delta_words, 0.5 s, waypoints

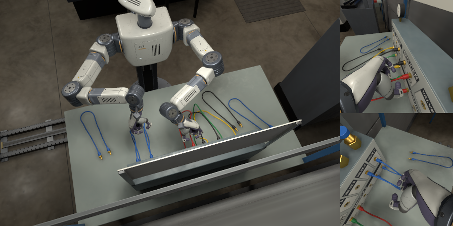R -91 1140 388, 61 76 -25, -78 52 -35, 15, tips 17 26 107, 17 68 108, 6 43 74, -10 41 66, -21 39 60. L 143 1177 352, 10 82 -57, -94 -11 -32, 18, tips 16 -23 107, 17 -70 108, 6 -44 67, -10 -42 58, -22 -41 53. Base. Camera 1350, 2 92 39, 100 -2 0

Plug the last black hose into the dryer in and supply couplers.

R left 22 up 4 away 17 tipnear 2 ccw 3 tipleft 7 open 1t500500500i500500500m500500500r500500500l500500500 L left 30 up 39 away 118 tipaway 6 ccw 6 tipleft 6 close 4t501497499i500502500m500500507r500501506l501502507
